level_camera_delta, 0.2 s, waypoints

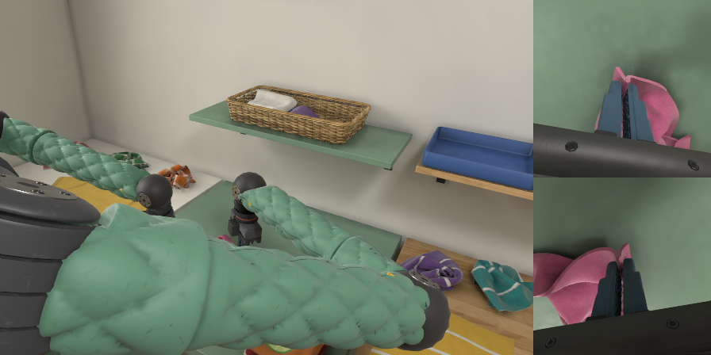R -47 697 876, -9 100 2, 42 5 -91, 4. L -246 697 855, 8 100 4, -5 -4 100, 4. Base. Camera 1558, 1 46 89, 100 -3 0

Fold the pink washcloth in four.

R497477500501509500496 L494478503501497500496 B500500500
